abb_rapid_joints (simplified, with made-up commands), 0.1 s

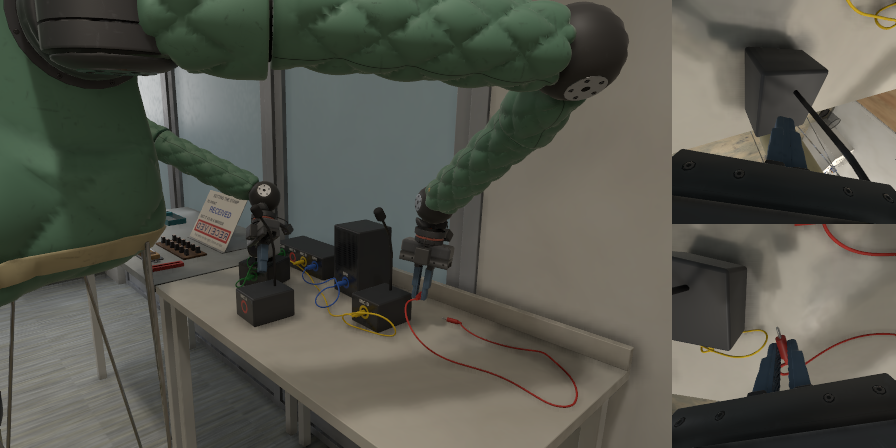R joints 89 30 -123 94 -85 58 -142, 739 -115 116, -14 4 -99, 39 -92 -9, 10. L joints 65 62 -98 109 107 -62 25, 557 267 118, -37 -47 -80, -5 -85 52, 0. Torso joints 885. Base. Camera -88 -784 539, 63 74 -24, 76 -65 0
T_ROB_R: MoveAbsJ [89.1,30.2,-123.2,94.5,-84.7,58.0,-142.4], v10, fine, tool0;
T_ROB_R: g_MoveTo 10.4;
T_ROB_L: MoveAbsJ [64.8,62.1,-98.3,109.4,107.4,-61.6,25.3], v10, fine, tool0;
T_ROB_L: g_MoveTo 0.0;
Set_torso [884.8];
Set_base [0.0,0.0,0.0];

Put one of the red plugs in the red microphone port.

T_ROB_R: MoveAbsJ [89.2,34.6,-123.4,102.7,-86.5,55.3,-136.0], v400, fine, tool0;
T_ROB_R: g_MoveTo 0.2;
T_ROB_L: MoveAbsJ [64.7,62.0,-98.4,109.2,107.4,-61.5,25.2], v10, fine, tool0;
Set_torso [887.4];
